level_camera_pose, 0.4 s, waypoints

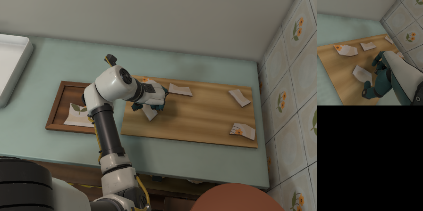R 2 732 450, -1 100 0, 91 1 41, 30, tips 16 16 107, 16 78 108, 6 44 74, -10 41 66, -21 40 59. Base. Camera 779, 4 85 52, 100 -4 0
R501683362499600500591501541030t500500500i500500500m500500500r500500500l500500500 B500500500

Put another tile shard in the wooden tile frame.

R500692363501600499591500541030m500500499r500500499
